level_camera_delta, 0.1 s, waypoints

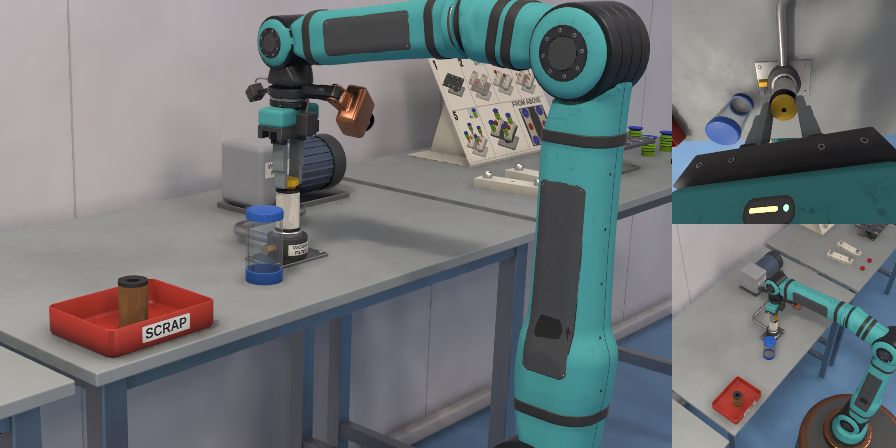R -69 394 1797, 0 100 0, 52 0 85, 33. Camera 530, 1 25 97, 100 -2 0

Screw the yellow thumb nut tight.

R500500500500493500492
